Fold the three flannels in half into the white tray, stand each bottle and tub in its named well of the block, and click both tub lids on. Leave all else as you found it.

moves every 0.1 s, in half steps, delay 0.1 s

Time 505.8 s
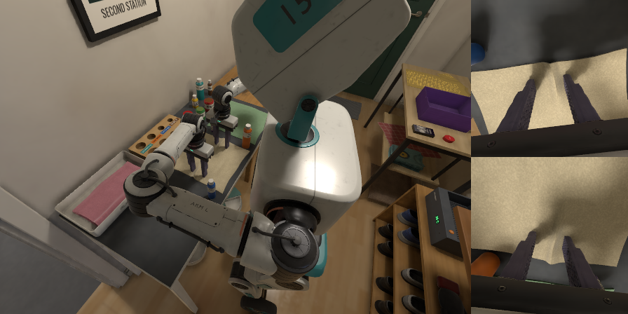C549 R494681426500600500412499548041e550608476 L471681384500600500412500547041e458601311

hold
R501504502499500498494 L500504500500500500494
hold
hold
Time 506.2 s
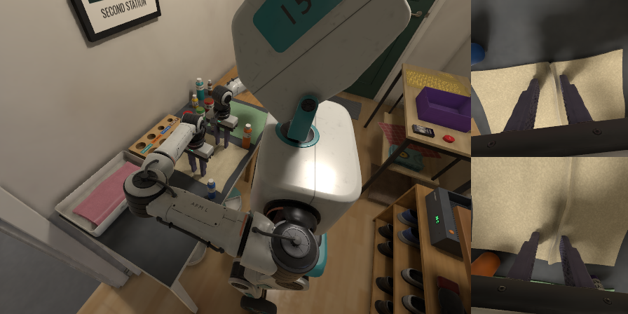C549 R494681426500600500412500547035e550608476 L471681384500600501412499547035e458601311

R498504501500500500494 L500504500497502499494
hold
L497504499500500500500
hold
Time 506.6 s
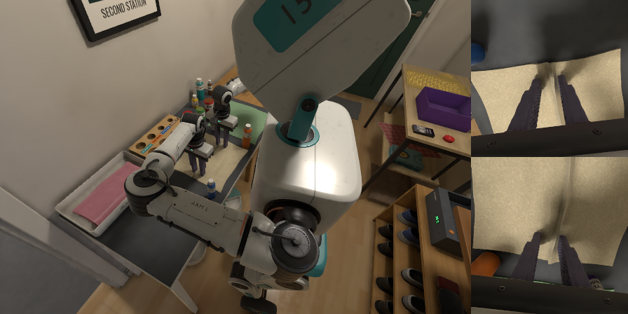C549 R494681426500600500412500547029e550608476 L471681384500600500412500548029e458601312

R500504500500500500494 L500504500500500500494
hold
R500504500500500500497 L500504500500500500497
hold
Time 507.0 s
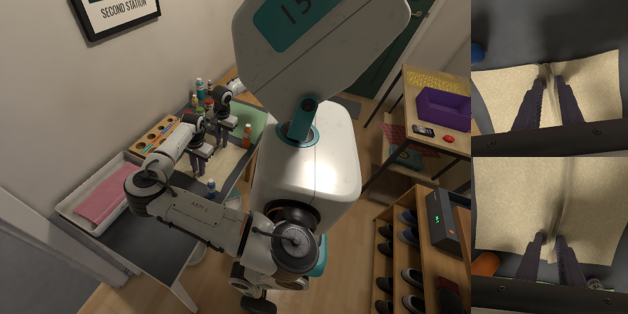C549 R494681426500600500412500547021e550608476 L471681384500600500412500548020e458601311

R500504500500500500496 L497504499500500500496
hold
R501504502500500500497
hold
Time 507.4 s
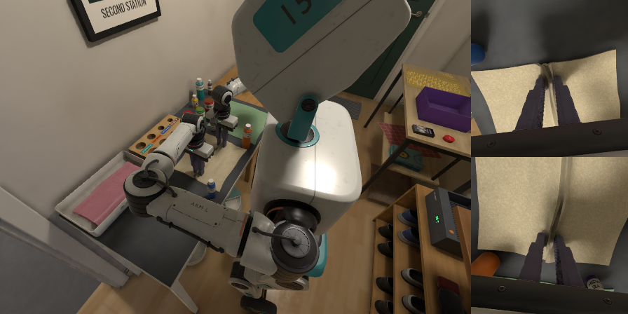C549 R494681426500600500412500547015e550608476 L471681384500600500412500548017e458601311

R498506501500500500496 L498504501500500500494
hold
R500504500500500500497
hold
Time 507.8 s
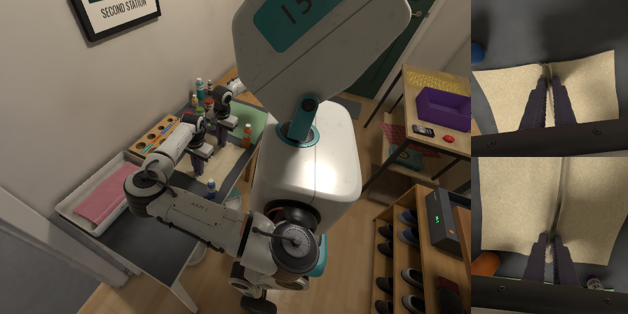C549 R494681426500600500412500547009e550608476 L471681385500600500412500548011e458601311

L499504498500500500494
L499504498500500500494
hold
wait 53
R500494500 L497494499
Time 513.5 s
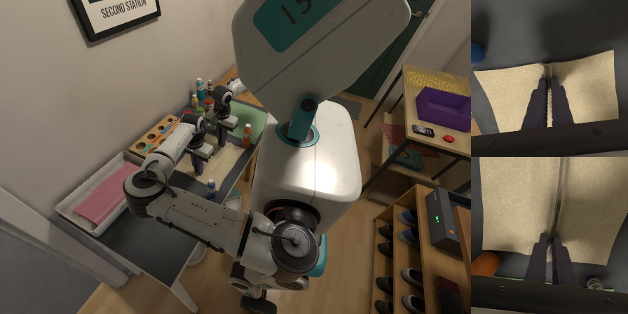C549 R494681426500600500412499547009e550608476 L471681384500600501412500548007e458601311

R500480500 L497480499
R499462503 L500460500
R501446502 L502446499
R500438500 L500438500
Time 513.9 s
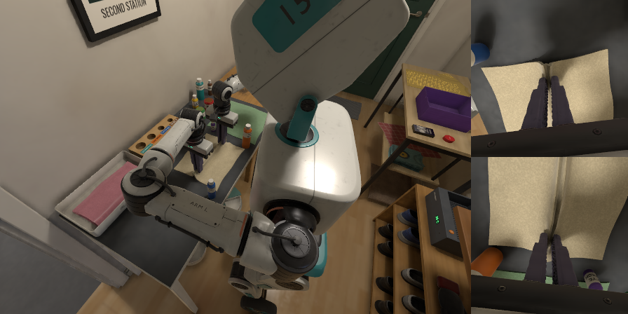C549 R493675426500600500412500547008e550607476 L471675385500600501412500548007e458599311

R497434499501500502500e496476501 L497434499499498503500
R495428498503500503500e493472498 L495428498502498506500e503474501
R493426498504500505500 L494426496502500506500e504452488
R488428496504500505500 L491428493502500506500
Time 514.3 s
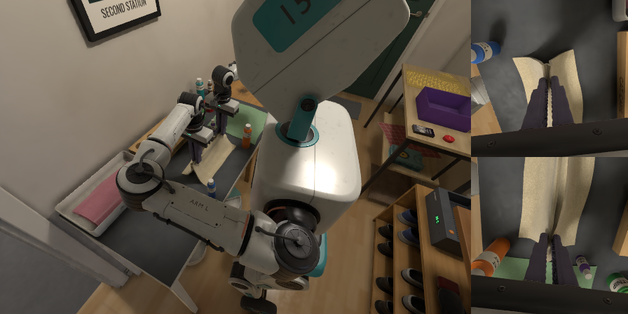C549 R493657426497600502412496547008e549600476 L470657384497600502412497548007e459588309

R485434495502498506500 L487432492503498508500
R483446493502498506500 L486446490505498507500
R480458490505500507500 L485458486505498507500
R474466482505500507500 L478466480503498508500
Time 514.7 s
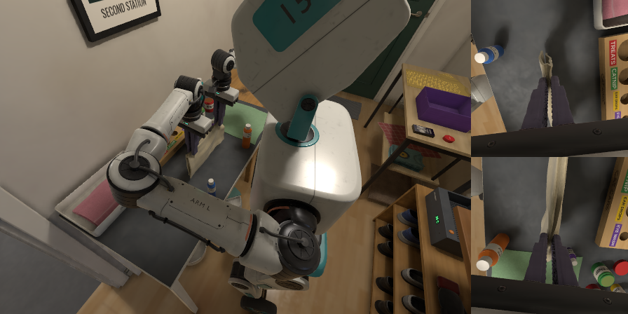C549 R489645424492600504412491547008e544596475 L467645382492600505412491546007e459581305

R470470475505500507500 L469470473503500508500
R460474465505500507500 L461474463503500508500
R455476457505498507500 L455476457503498508500
R449478452505498507500 L449478452503498508500
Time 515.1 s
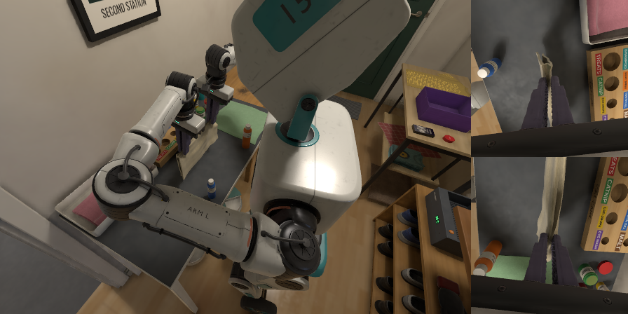C549 R480639417487599507412485546008e532593470 L459639374487599507412485546007e458578295

R446480449503500509500 L443480448503500508500
R445484445503500509500e439472460 L441482447503500509500
R443486446503500508500e447462457 L441486447503498509500
R442488451503500508500e450466456 L440490449503498508500
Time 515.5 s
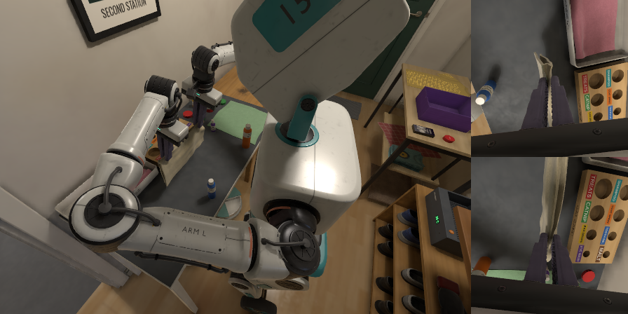C549 R468635405481598510413479545008e517586462 L447635363481598510413478545007e457578282

R441492453503498509500e452478455 L441492453503500508500
R443498459503498509500e457484456 L442496457503500509500
R444500461503500509500e459492457 L443498459503498509500
R442500461503500509500e459496455 L444500461503498509500
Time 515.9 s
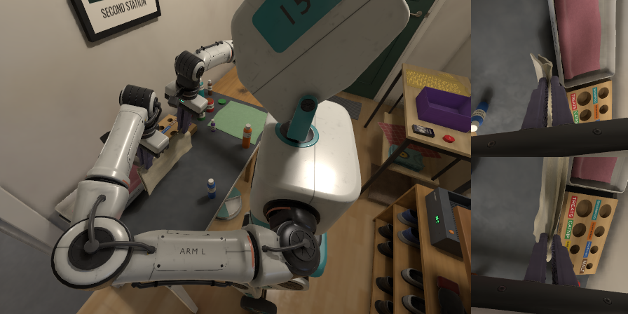C549 R455633396476596513414473544008e507583452 L434634353475596513414472544007e457580271

R440500462503500509500e460498455 L439500460503500509500
R439502460503500509500e464494451 L438500458503500509500
R437502459503500508500 L438500458503500508500
R436502463503500509500 L436500463505500509500
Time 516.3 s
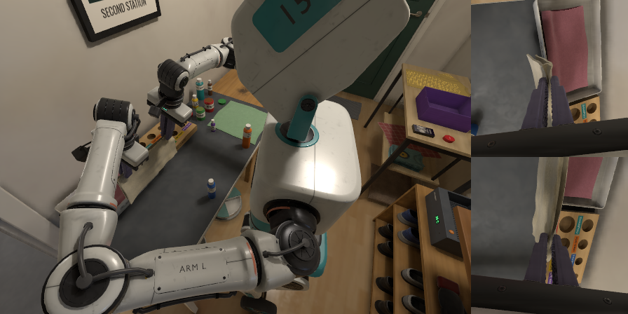C549 R442633387471594515416467543008e498581441 L420634345470594515416467543007e458582262

R435502468503500509500 L435500466505500509500
R435502472503498509500 L436502470503500509500
R434502477505498509500 L436502476503500509500
R434502487505500509500 L435500485503500509500
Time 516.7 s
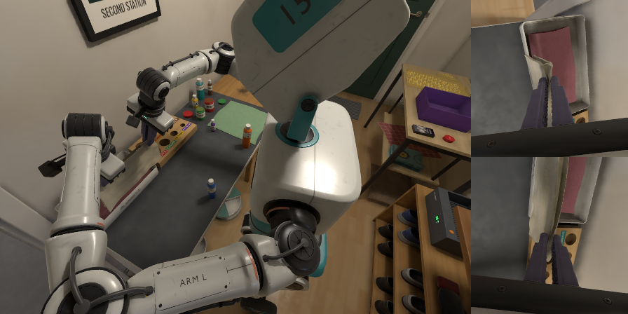C549 R428634380465592518418461542008e492582430 L406634338465592518418460542007e459585258

R434502494503500509500 L436500493503498509500
R436504504503500509500 L437502503503498509500
R436506510503500509500 L437504508503500509500
R435510515504500511500 L436508510505500509500
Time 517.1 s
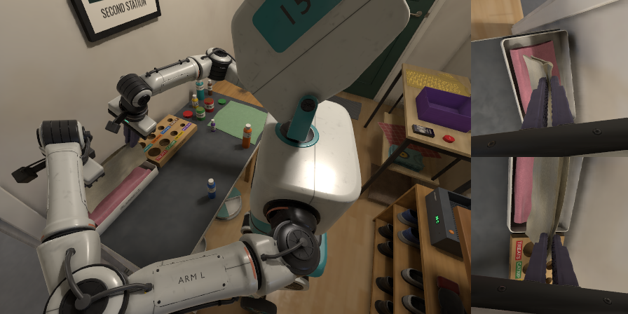C549 R414634380460589521421455541008e489583422 L392635338460589520421455541007e457587261

R433512515504500511500 L435510515506500511500
R435512519503498509500 L436510518504500511500
R442512521503498508500 L443510518503500509500
R454510521503500508500 L455510516503500508500
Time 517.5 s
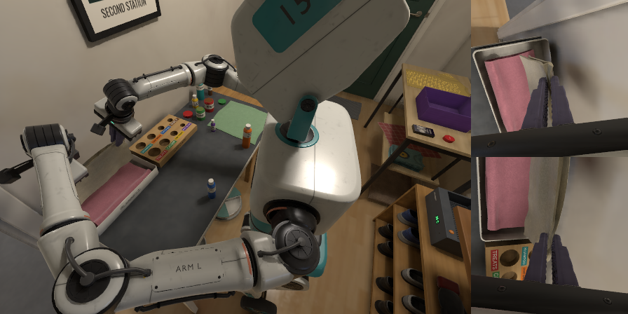C549 R402636383456587523423450539008e487586418 L380637341455586523423450539007e455590266

R467508516 L468506511502500506500
R482504510501500504500 L485502505
hold
hold
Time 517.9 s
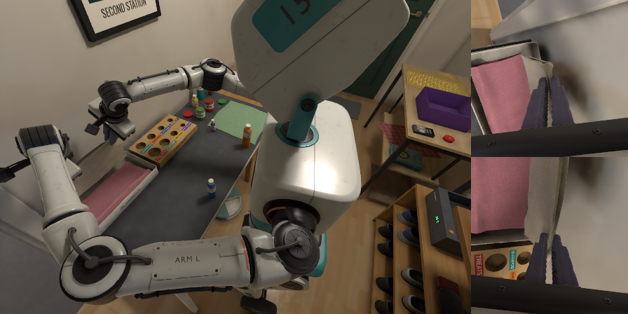C549 R396638386453585524424448539008e486588416 L374638343453585524424448539007e454591271

hold
L498500501501500502500
hold
hold
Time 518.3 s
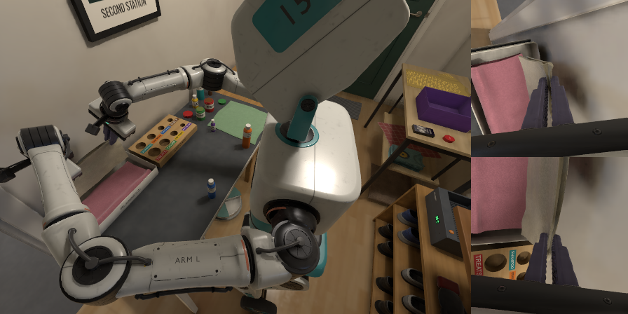C549 R396638386453585524425447539008e486588416 L374638343453585524425447539007e454591271

hold
hold
hold
hold
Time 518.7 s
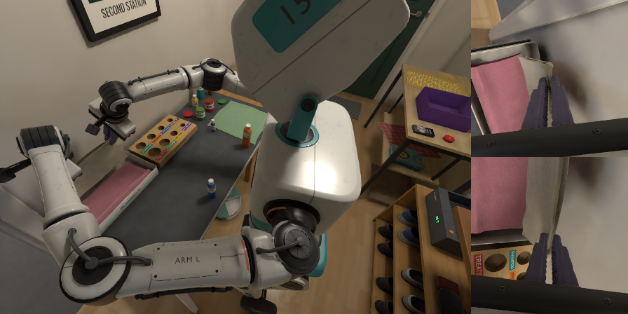C549 R396638386453585524425447539008e486588416 L374638343453585524425447539007e454591271

hold
hold
hold
hold
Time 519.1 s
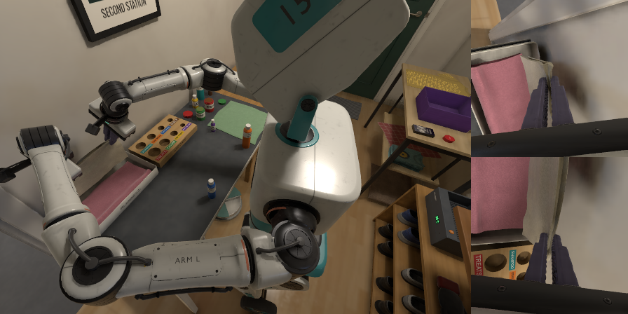C549 R396638386453585524425447539008e486588416 L374638343453585524425447539007e454591271

hold
hold
hold
hold
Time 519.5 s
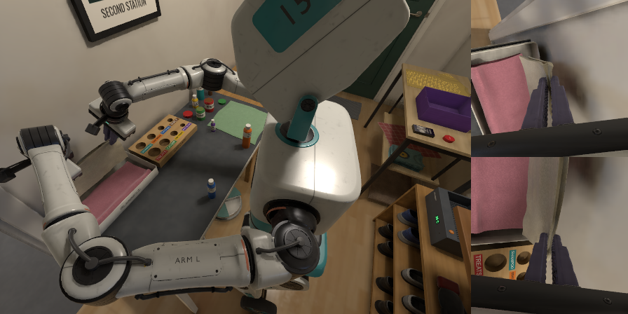C549 R396638386453585524425447539008e486588416 L374638343453585524425447539007e454591271

hold
hold
hold
hold
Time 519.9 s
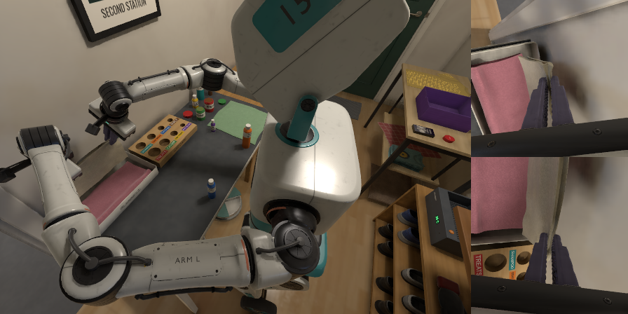C549 R396638386453585524425447539008e486588416 L374638343453585524425447539007e454591271

hold
hold
R494502502 L494502502
R489508506 L489506504
R486514507 L486514507
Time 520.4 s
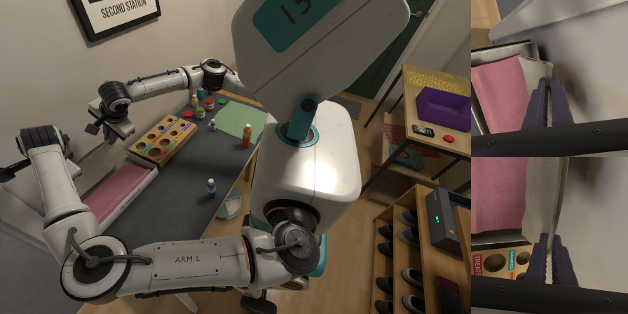C549 R395639386453585524425447539008e486589416 L373639344453585524425447539007e454592272

R482518509 L482518509
R482520509 L482520509
R486520507 L486522507
R489522506 L489522506
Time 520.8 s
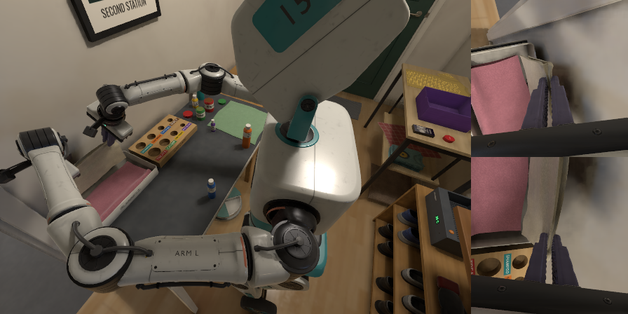C549 R391643388453585524424448539008e485591414 L370643346453585524425447539007e453594276

R495524504 L492522503
R498526501 L497526499
R504526499500500500500 L503528497500500500500
R509524495499500498500 L509524495499500498500
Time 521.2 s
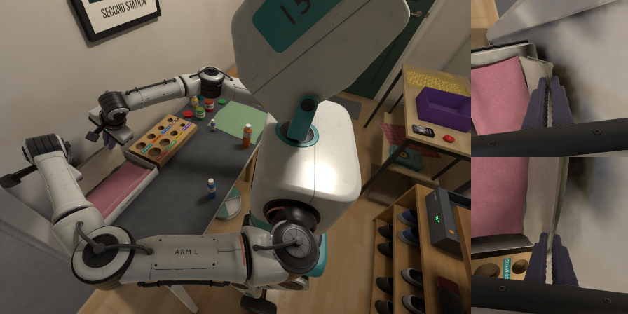C549 R391648388453585524424447539008e485594414 L369648346453585524425447539007e453596277

R513522493499500496500 L514520493499500496500
R519516493498500494500 L520518491498500494500e500496489
R524512489497500492500 L523514488497500492500
R527510486497500491500 L525506487495500493500
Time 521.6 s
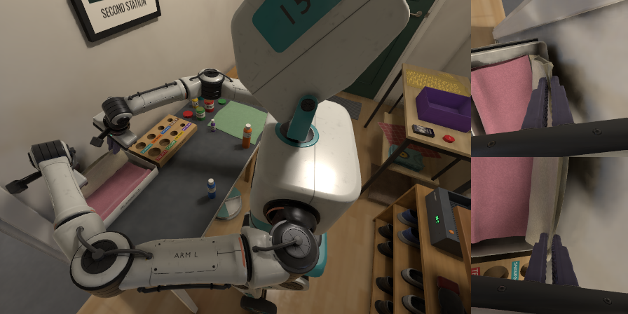C549 R394652387456587523423450540008e485596415 L372653344456587523423451540007e453597274

R529510486495500491500 L527508486495500491500
R528510488495500491500e503494509 L527510486495500491500
R526512489497500491500 L525514487497500491500
R523516488497500491500 L523516488497500491500
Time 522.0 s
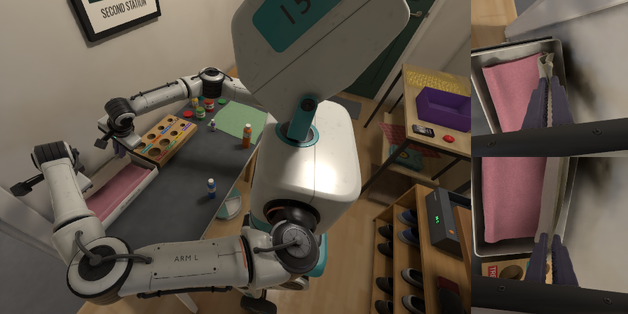C549 R400655384462591519419458541008e485595416 L379655341462591519419458541007e454597271

R523520488494500489500 L521520488495500491500
R521522493494500489500 L522522490494500489500
R520522491497500491500 L520522491494500489500
R520522491497500491500 L520522491494500489500
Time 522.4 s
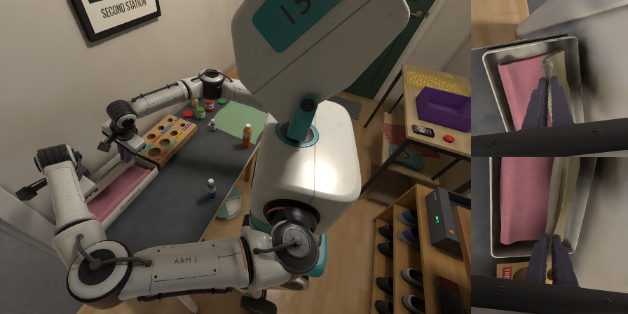C549 R405660381469594516417465543008e485598417 L383659339469594516417465543007e454598271

R520522491494500489500 L520524491494500489500
R518524491493500487500 L518524491493500487500
R516524492493500487500 L518524490493500487500
R518524490494500489500 L516524490493500487500
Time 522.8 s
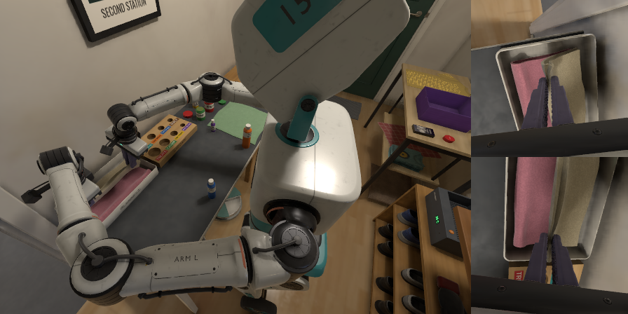C549 R409665379477597512414474544008e485601416 L388665337477597512414474544007e453599272

R518524491496500489500 L516526492493500487500
R514524493496500489500 L516526492494500489500
R514526493494500489500 L516526492494500489500
R513526493494500489500 L513524493496500489500
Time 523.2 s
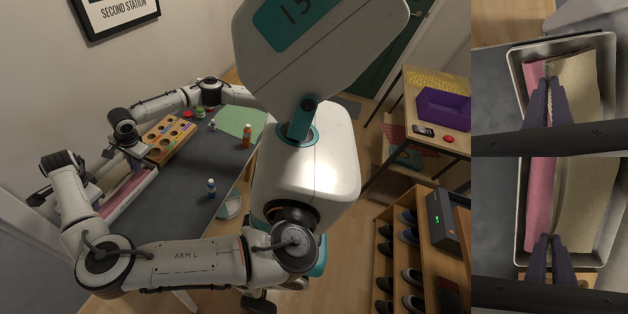C549 R413670377485599508412483545008e484604415 L391670335485599508412483545007e453601275

R509522497495500491500 L511522494496500489500
R509516497497500492500 L509516495495500493500
R508512497498500494500 L506512498496500495500
L504506499
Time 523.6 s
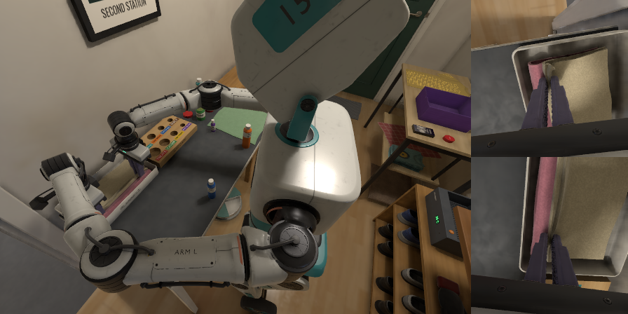C549 R414674376491599505411490545008e484606413 L393674334490599505412489546007e453603278

R500502500
L499500498
hold
hold
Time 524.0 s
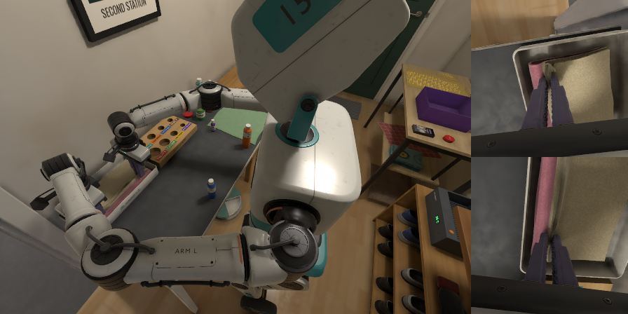C549 R414674376491599505411490545008e484606413 L393674334491599505412489545007e453603278

R500500500500500500522 L500500500500500500524
hold
hold
hold
hold
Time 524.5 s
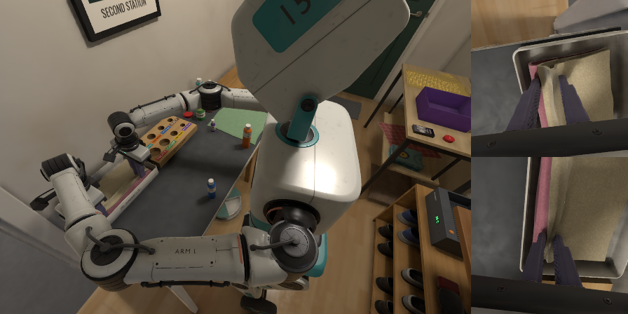C549 R414674376491599505411490545030e484606413 L393674334491599505412489545031e453603278

hold
hold
hold
R500488500 L500490500
R500476500 L502476499
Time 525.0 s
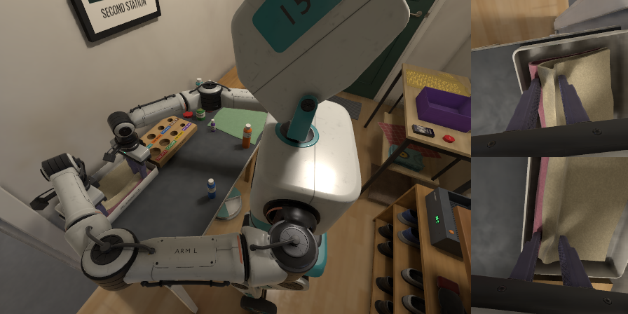C549 R415674376491599505411490545030e484606413 L393674334491599505412490545031e453603278

R502462499 L502460499499500498500
R504452499499500498503 L502452499499500498503
R504446499499500496500 L502446499499500498500
R506444500499500496511e501466496 L506446498499500496511
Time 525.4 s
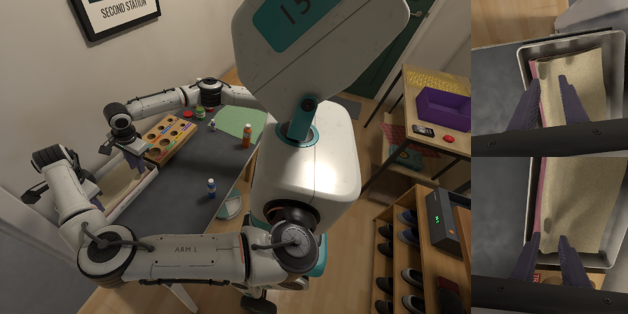C549 R415664376492600504411491545030e484601413 L393664334492600505411491545031e453598278

R513446500e502466506 L513446502
R520448503499502498509 L522448503497500499518
R531450504 L530450502497500499500
R540454505499500496506 L539452503499500496507
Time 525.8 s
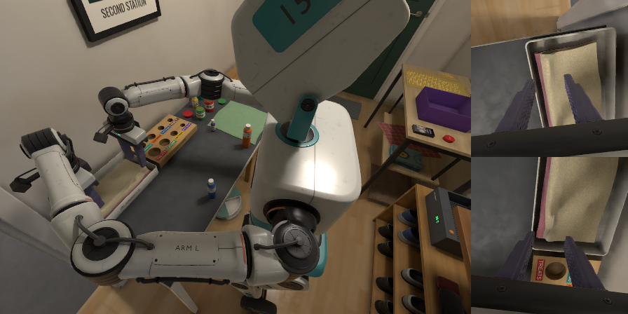C549 R419652376493600504411492546050e485595416 L398652334493600503411492546049e454592277

R544458505 L544458505
R544462505499500496503 L544464505499500498503
R538472506 L537472504
R527482503 L527480503499500498500
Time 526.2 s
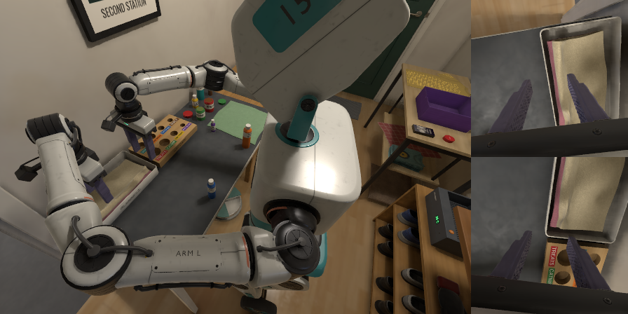C549 R428644377495600503411494546059e487592422 L406644335494600503411493546059e454589274

R513492502 L513492502
L504498501499500498500
hold
hold
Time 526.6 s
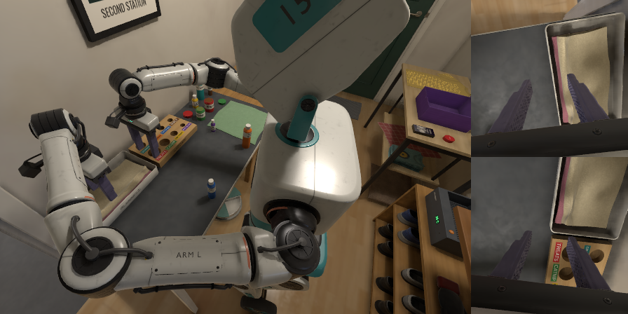C549 R430643378495600503411494546059e488591425 L409643335495600503411495546059e455587273

hold
B500500494
B500500483
R501500502 B500500470
R501500504 L500500504 B500500458
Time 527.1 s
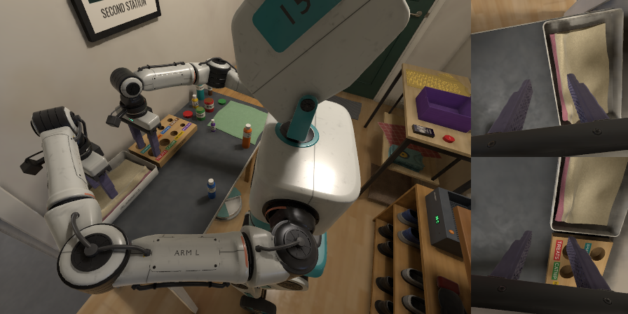C549 R432643382496600503413495549059e492591428 L409643340495600503413495549059e452587278

B500500448
R501500502 B500500440
L501500502 B500500433
R501500502 B500500428
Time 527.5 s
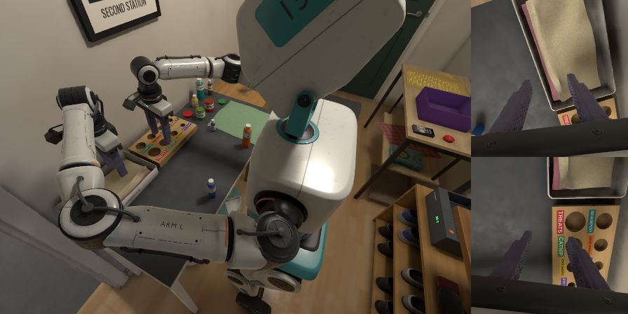C549 R439643399496600504421495561059e505591436 L411643361496600503421495561059e445587292

B500500425
B500500425
B500500426
B500500429
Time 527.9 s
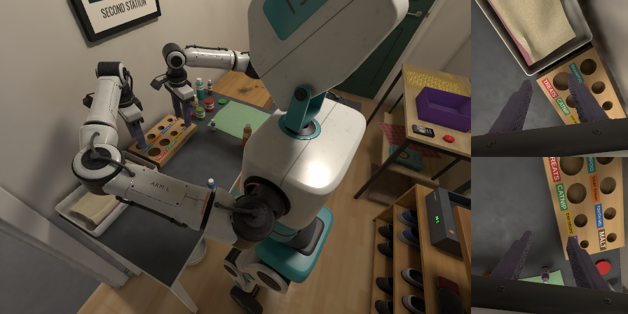C549 R457643425497600504436495577059e528591446 L420643394497600504436495577059e438587319

B500500434
B500500441
B500500450
R498500499 L498500499 B500500460
